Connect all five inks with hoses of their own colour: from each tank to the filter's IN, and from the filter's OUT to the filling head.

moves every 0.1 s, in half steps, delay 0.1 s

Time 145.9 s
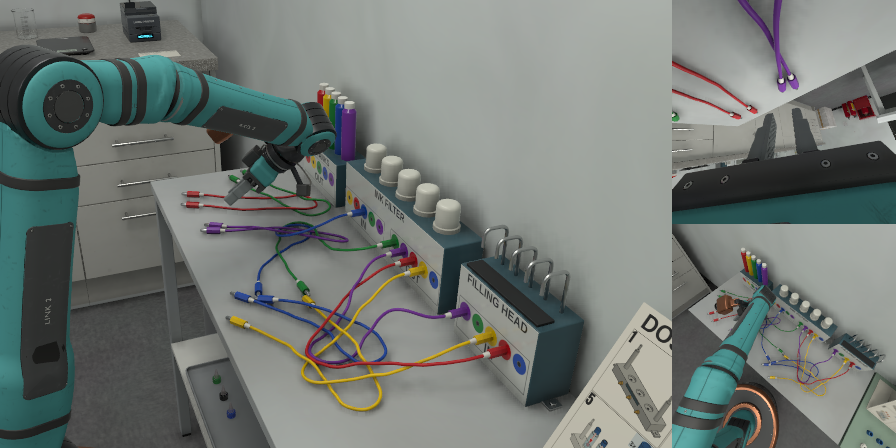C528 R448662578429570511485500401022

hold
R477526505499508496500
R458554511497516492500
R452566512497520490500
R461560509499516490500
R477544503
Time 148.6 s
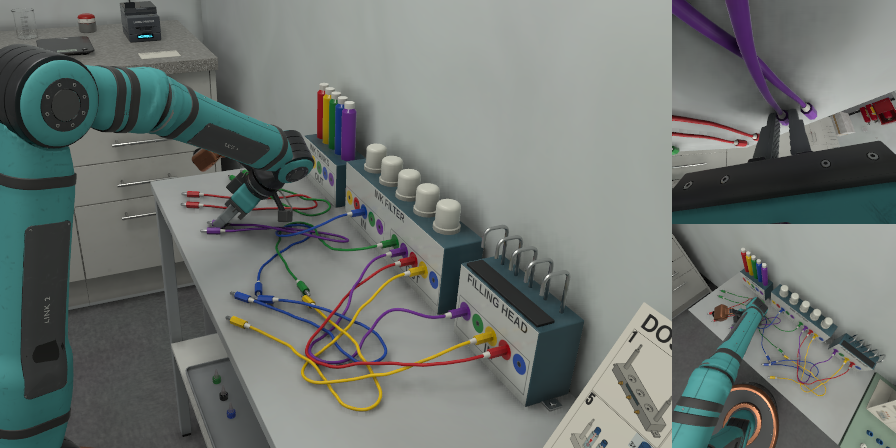C528 R441678582435574517475500403013

R513424506500526500500
R521406511500540500500
R525410511502548500500
R528426514502552500500
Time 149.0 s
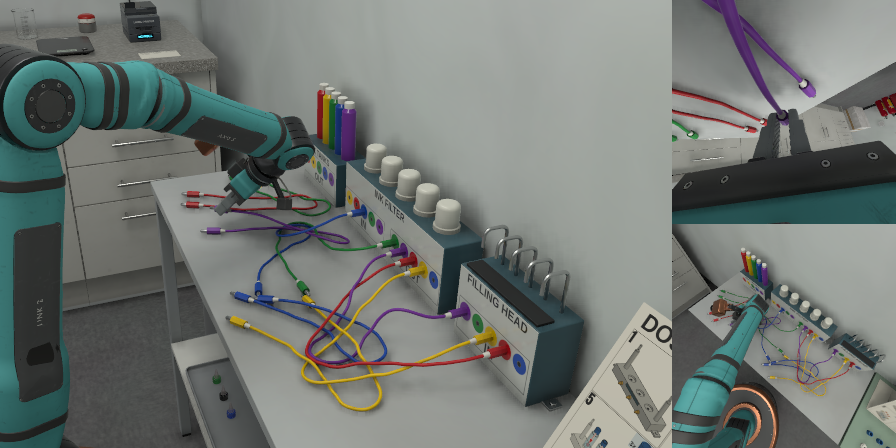C528 R443668583437574525462500407013

R528432516502554500500
R528436516502554500500
R528436516502554500500
R528438514502554500500
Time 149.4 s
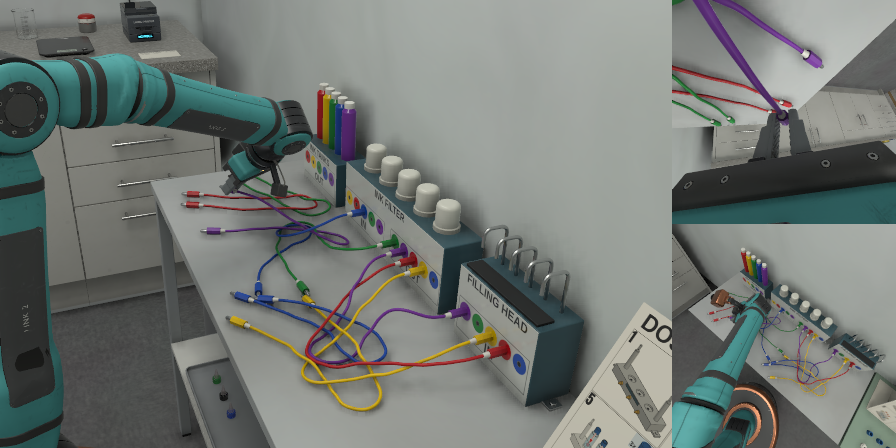C528 R447658586447573542438500422013

R528438514502554500500
R528442514502552500500
R528448514502552500500
R528460514502554500500
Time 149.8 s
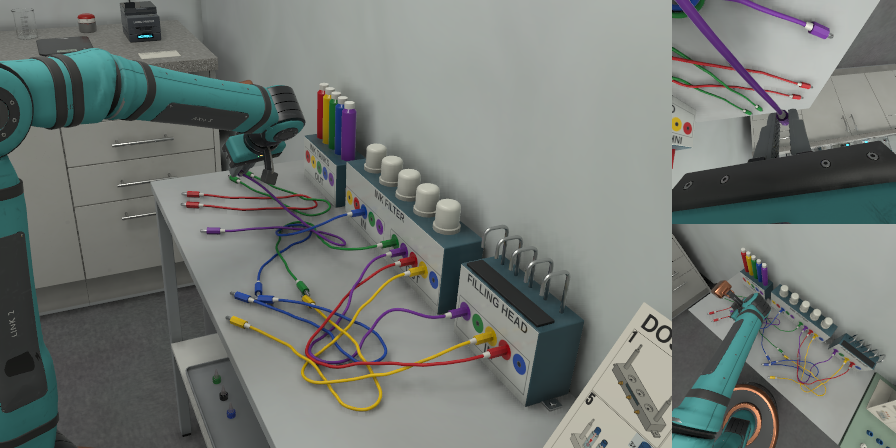C528 R452650588460573556418500442013

R528472514502554500500
R528484514502554498500
R528490516502554498500
R528494516502554498500
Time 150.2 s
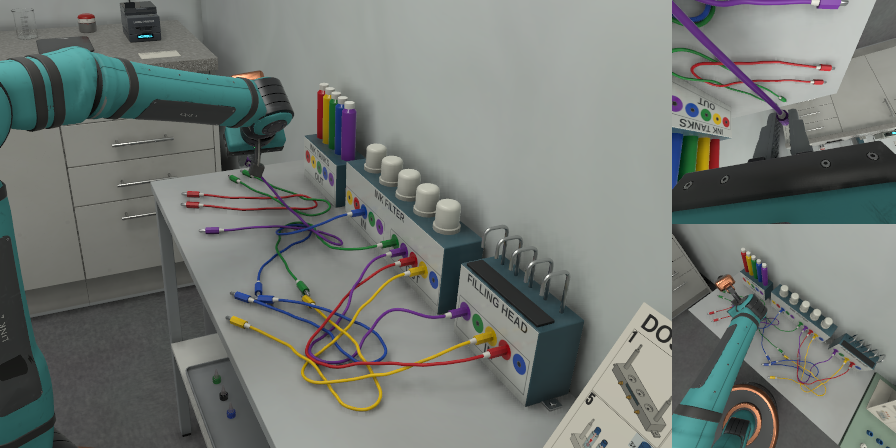C528 R457646591477573565405499468013

R528494516502554498500
R528496514502554498500
R528496514502552498500
R526498514502552498500
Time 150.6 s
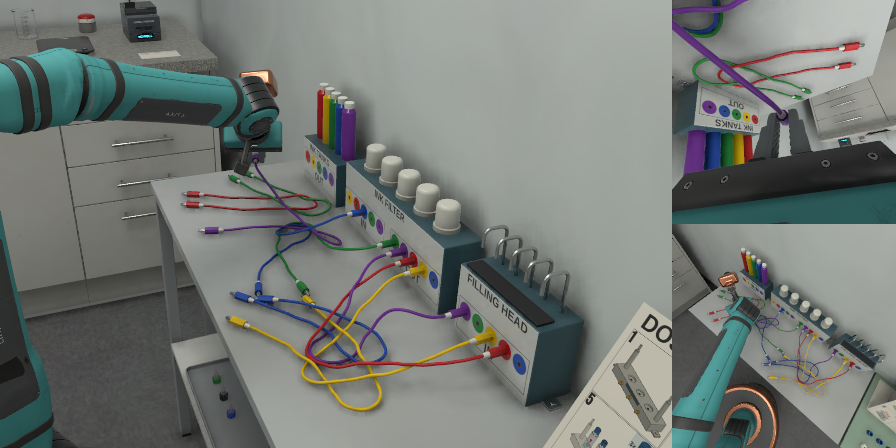C528 R461645593497572569400500496013

R528498516502552498500
R528498516502554500500
R528500516502554500500
R528506516502554498500
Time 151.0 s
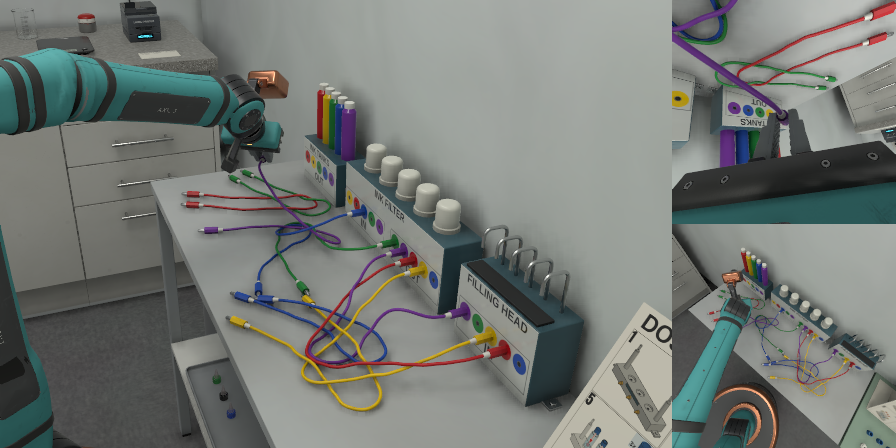C528 R466646596516572568403500524013

R528512516502554498500
R526516515502554498500
R528518516502554498500
R528518516502554498500
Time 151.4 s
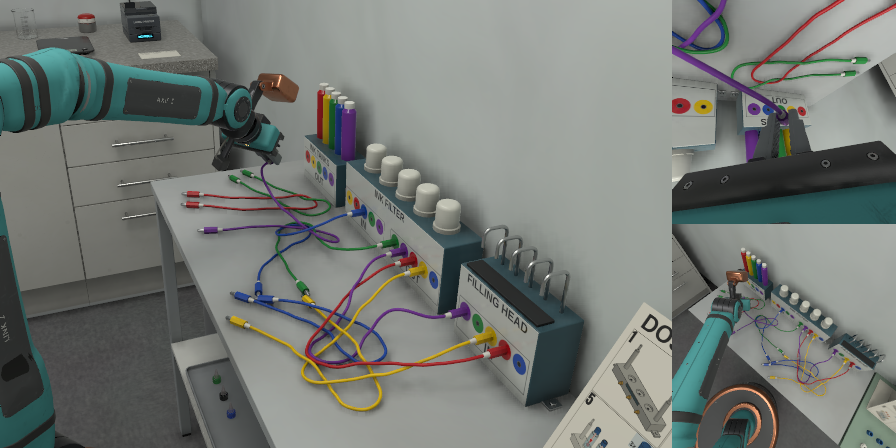C528 R470648599535571561414500550013

R528518514500554498500
R528520514500554498500
R530520514500554498500
R532522516502554498500
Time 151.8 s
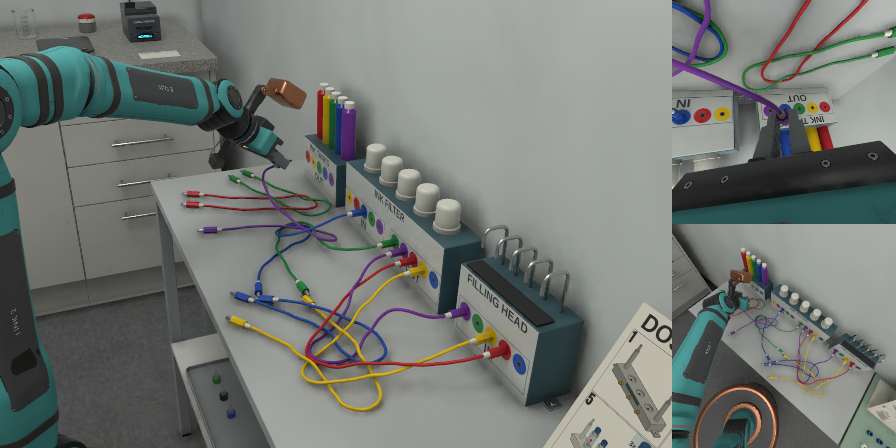C528 R475652601551571548431500572013

R538524519502554498500
R550530523502546498500
R561534526500536498500
R563534526500524498500
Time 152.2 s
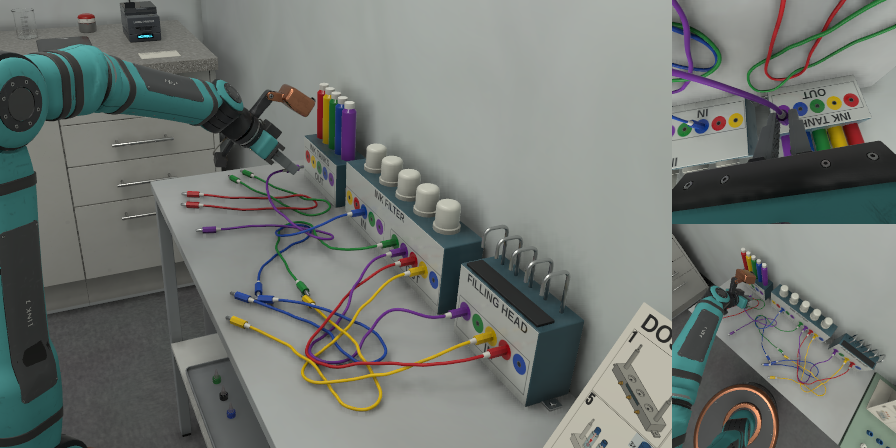C528 R481656604562571534453500588013

R554528521
R535516513
R517506506500502500500
R506500501
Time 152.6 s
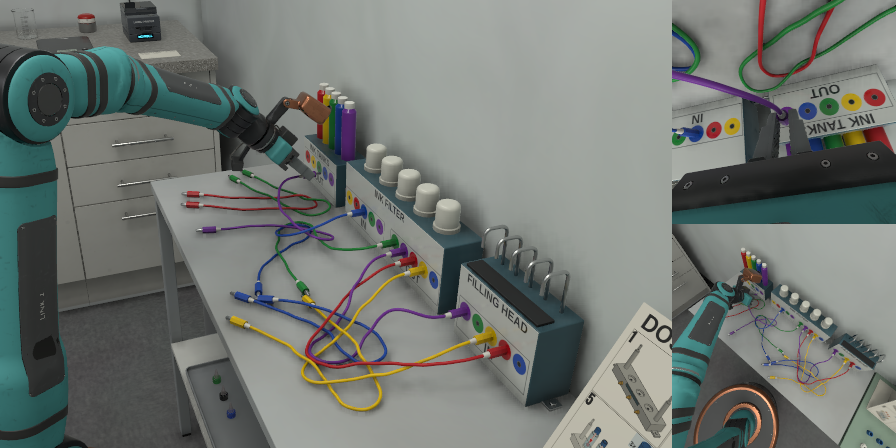C528 R489661608565570529460500592013

hold
hold
hold
R504512501504500501500
R510524503508500503500
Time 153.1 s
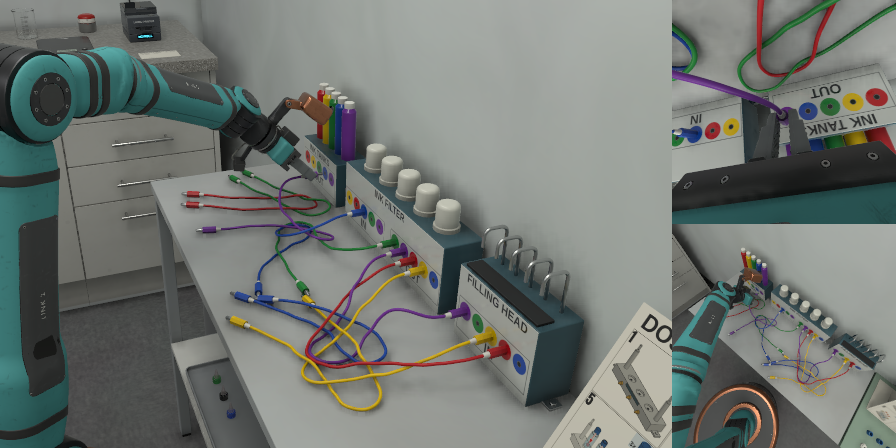C528 R490661608565570528460500592013

R517528506511502506500
R519520507513500506500
R521510507513500506500
R521502507513500506500
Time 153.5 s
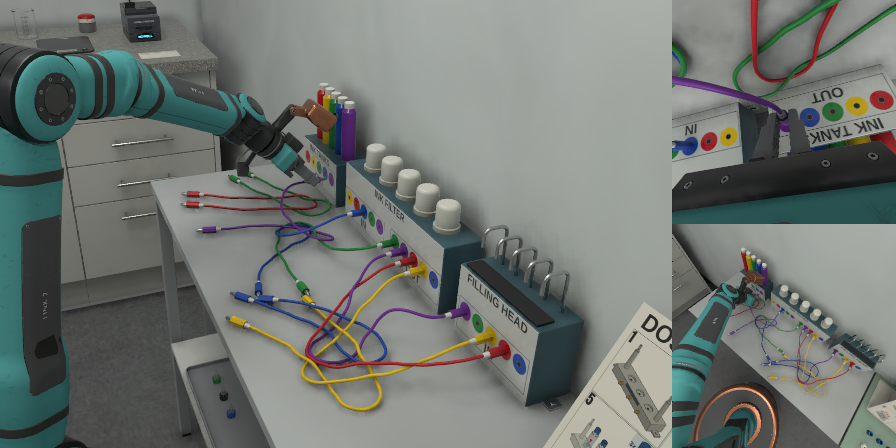C528 R492665609564570531460495592013

R523498507
R523496509
R525496509502500498500
R525498509499500494500
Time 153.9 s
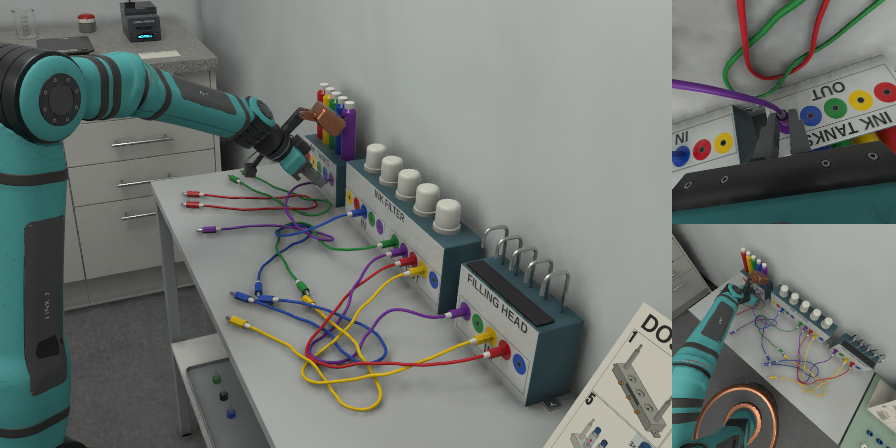C528 R495665611562570535461489591013

R525500509495500491500
R521500509493500491500
R521500509491500491500
R521500509491500491500
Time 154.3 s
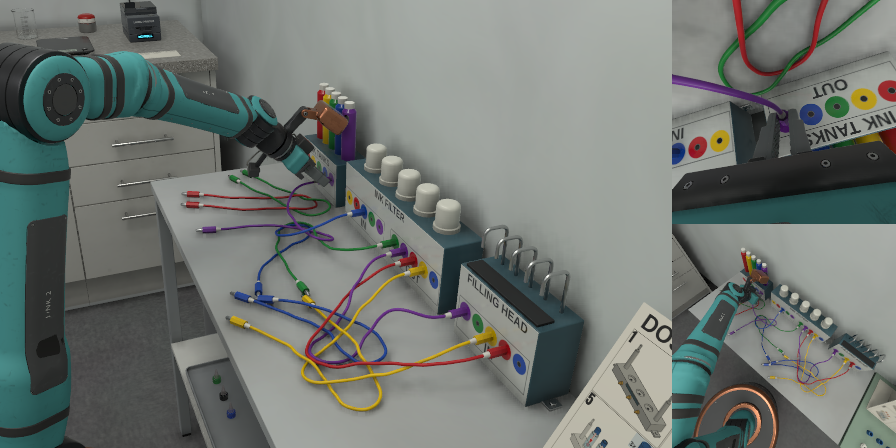C528 R497665611563570533461492592013

R519500507491500491500
R515500506493500493500
hold
hold
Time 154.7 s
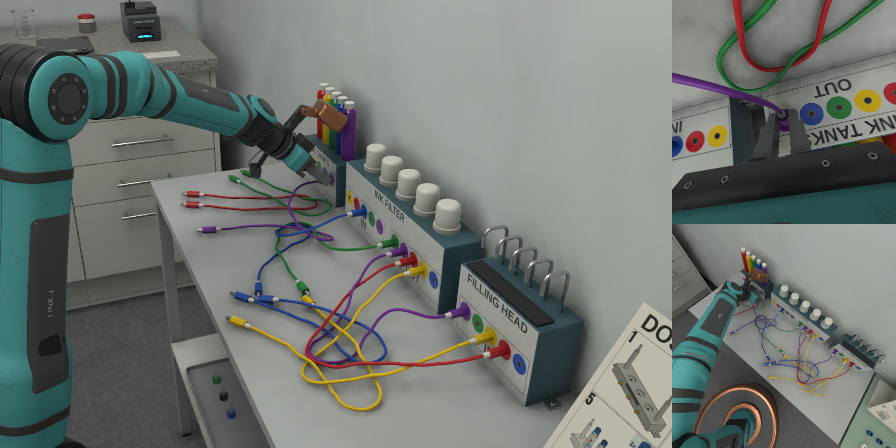C528 R498665612566568530461498592013

R513502506498500498500
hold
hold
hold
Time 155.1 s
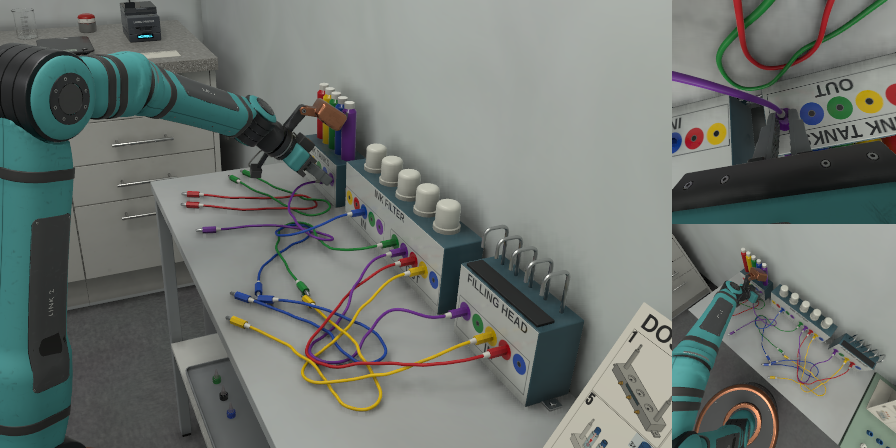C528 R498665612568567530461499592014

hold
R502504498493498509500
R496502498495500509500
R495502495495500509500
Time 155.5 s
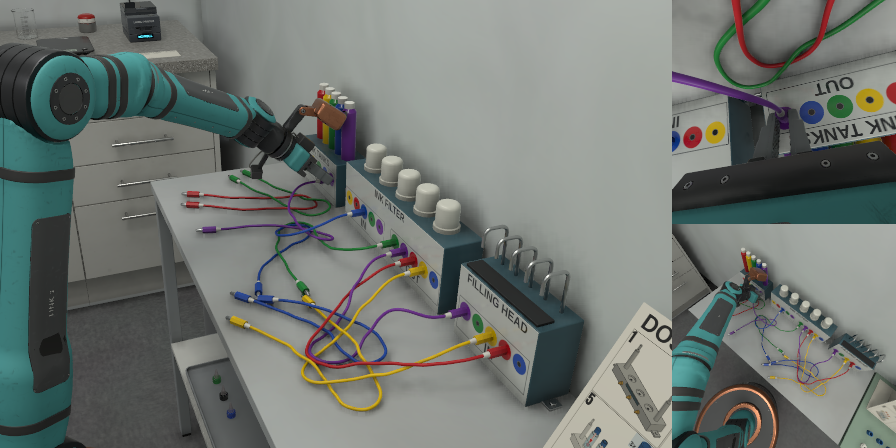C528 R499665612568567530460500592013

hold
hold
hold
hold
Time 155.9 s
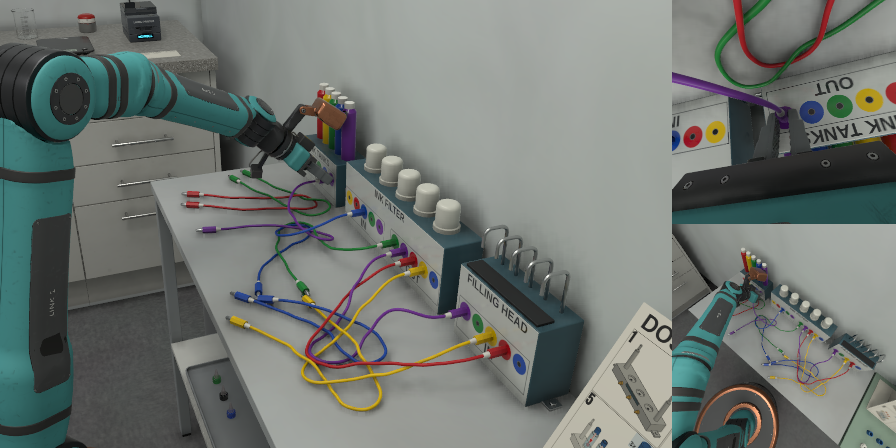C528 R499664612568567530460499592013

R496504498495500507513
hold
hold
R498500498497500506500
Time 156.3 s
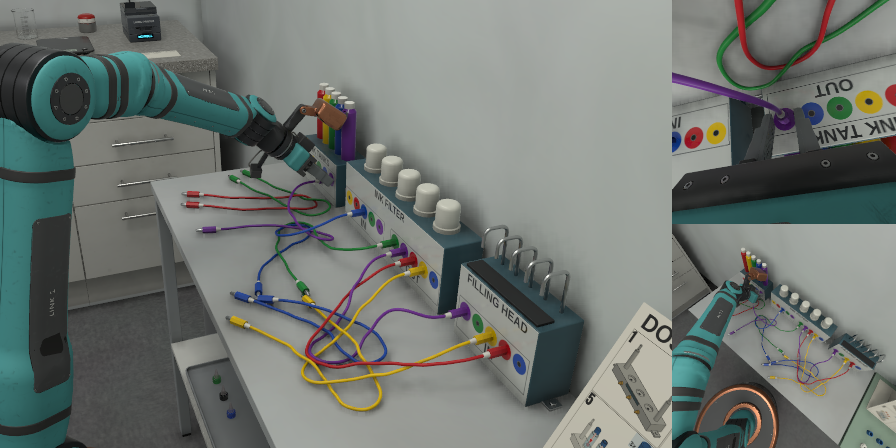C528 R498665612567568529460500592026

R498496498
R491476493497498506500
R481452488498494504500
R468434480498480504500
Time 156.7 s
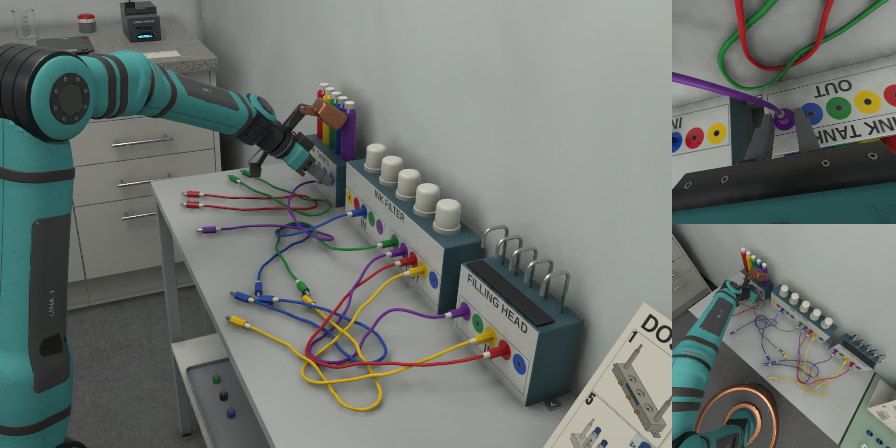C528 R498665612566569529460500592026

R457432474498468502500
R457448472500456502500
R461466473500450500500
R465482473500448500500
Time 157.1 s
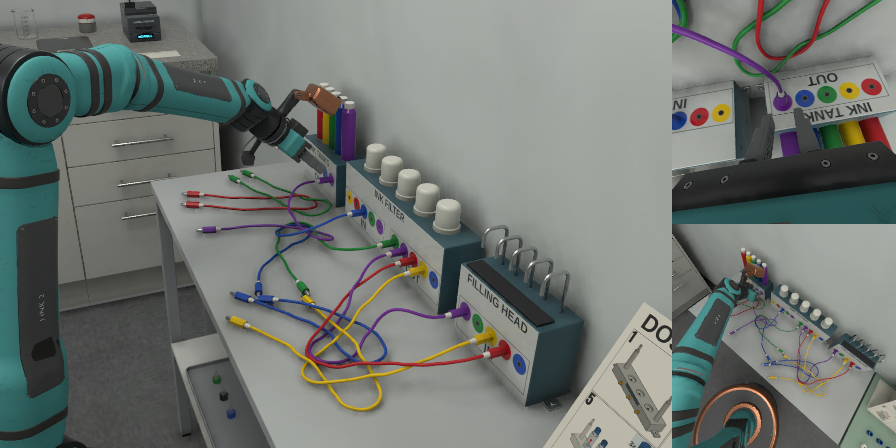C528 R493655609561571536448500586026

R467488476500448500500
R467490476500448500500
R469490476500448500500
R469490476500446500500
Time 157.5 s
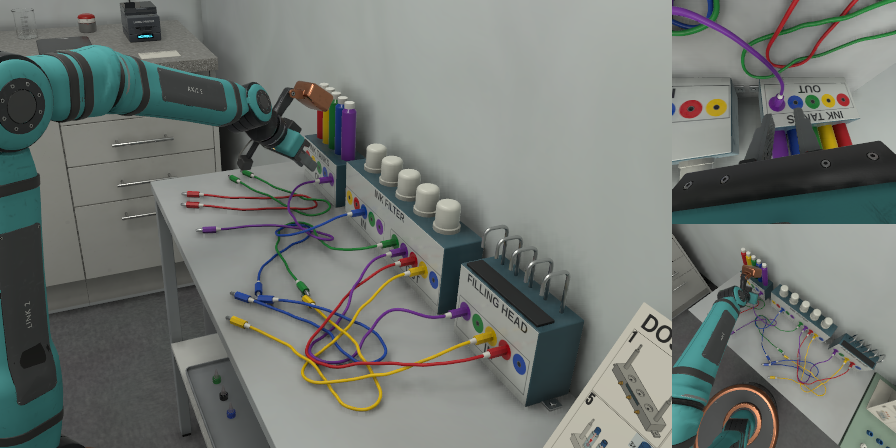C528 R487654605548571551427500568026

R469492476500446500500
R467492476502446500500
R467494476502446500500
R467494478502446500500
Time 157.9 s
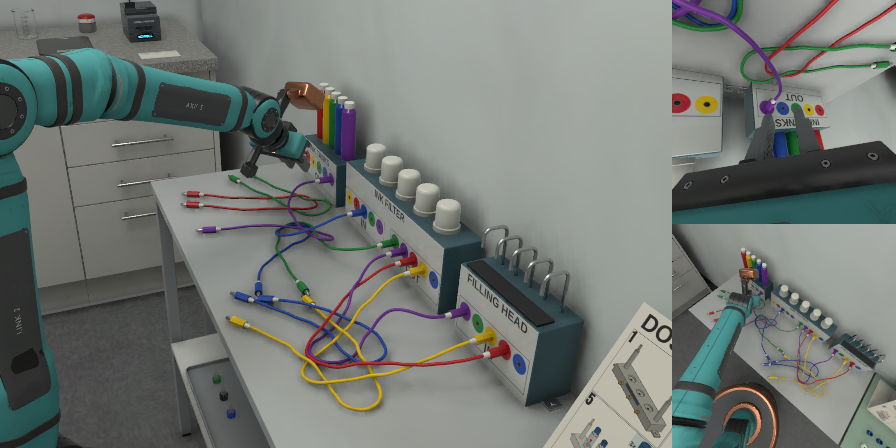C528 R483653602532571562411501545026

R467492478502446500500
R467494478500446500500
R467494478500446500500
R467496478500446500500
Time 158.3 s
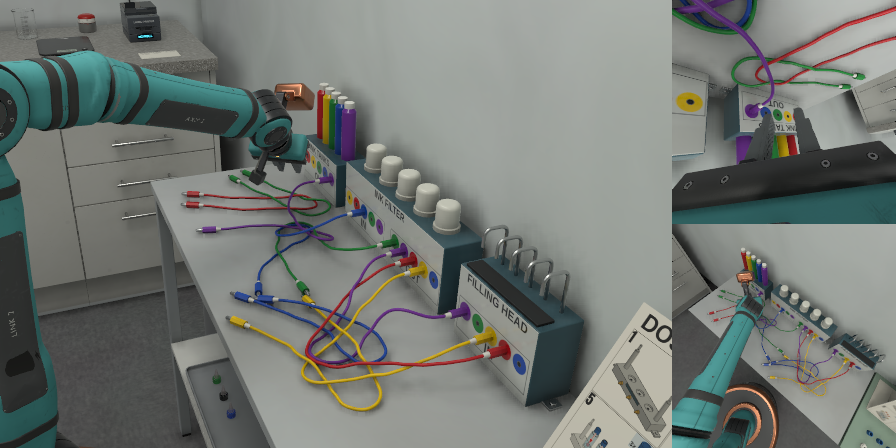C528 R478652598514571569402500519026

R467496476500446502500
R467496476500446502500
R469496476500446502500
R469496476500446500500
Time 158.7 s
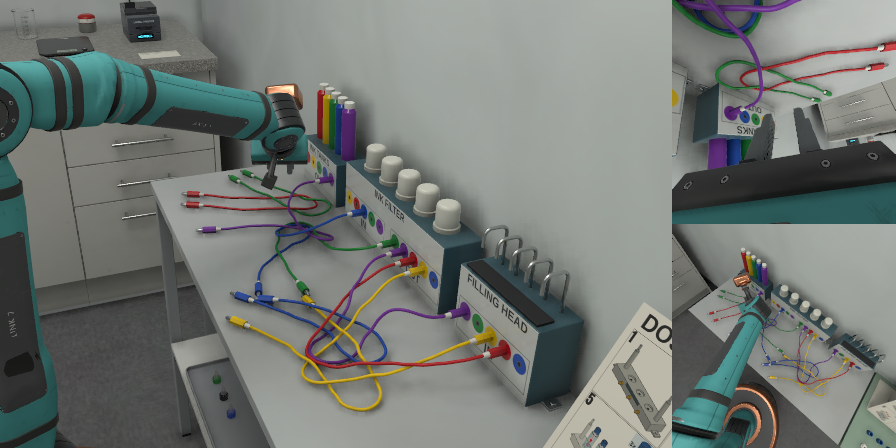C528 R473652595493571570400500490026

R469498476500448500500
R467498476500448500500
R467498476500448502500
R467496476500446502500
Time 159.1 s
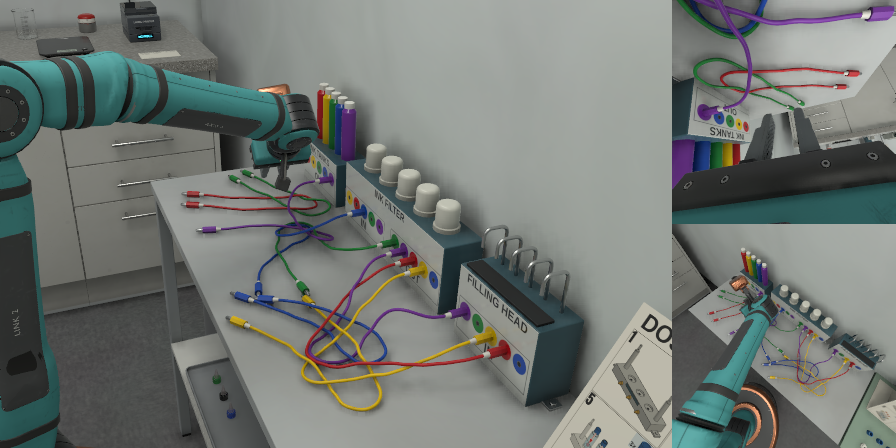C528 R468652592475571565407501463026

R469496476500446500500
R469498476500446500500
R469498476498446500500
R467500476498448500500
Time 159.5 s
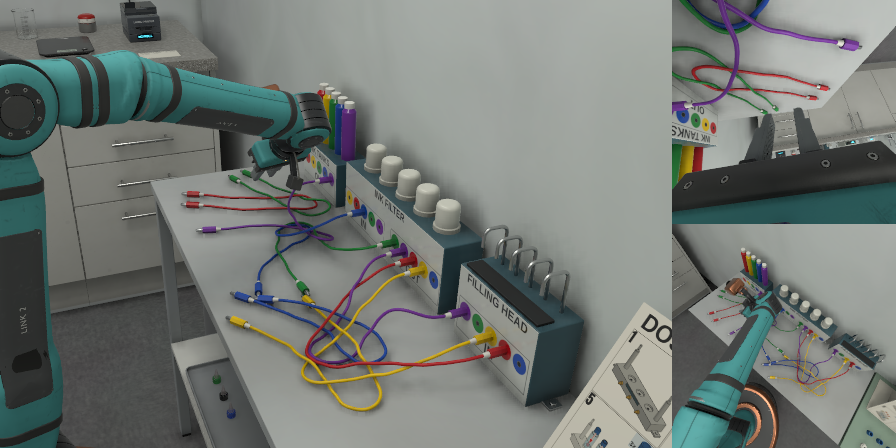C528 R463652588457571555421501438026

R467502476498448502500
R467506476500448502500
R469510476500446502500
R467514474500446500500
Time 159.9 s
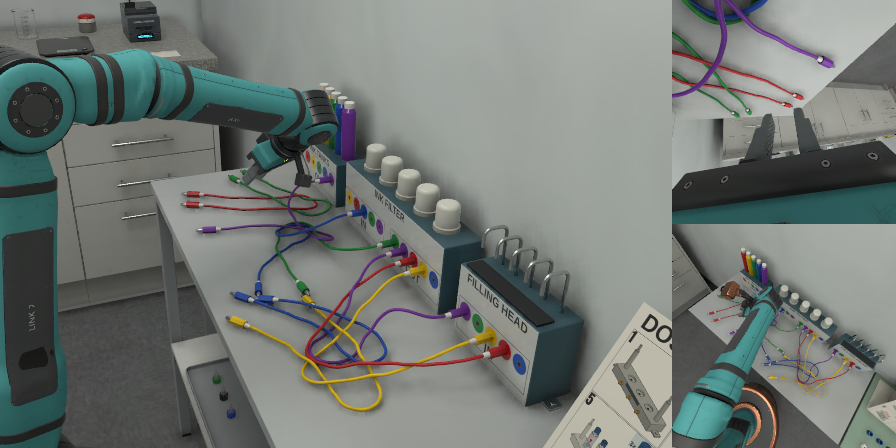C528 R459653585444572541441500419026

R467518476500446500500
R467518476500446500500
R467520476500448500500
R469522476498448500500
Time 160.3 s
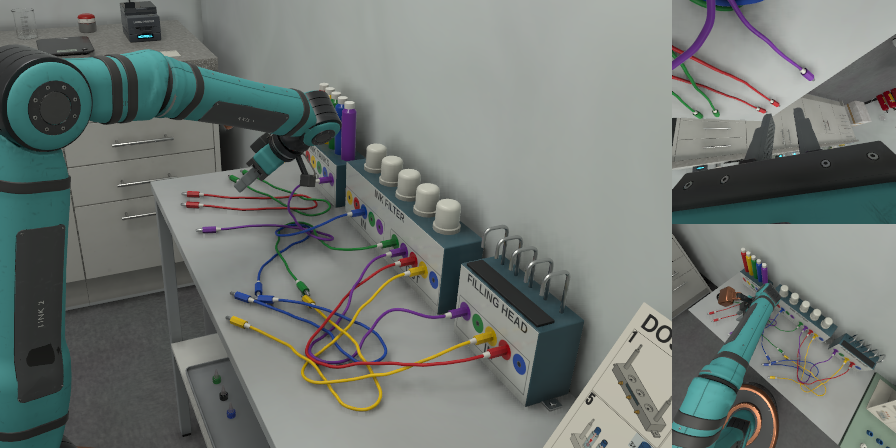C528 R454656581435572524467501406026

R469520476498448500500
R471518478498452500500
R475516479500456500500
R480512483500466500500
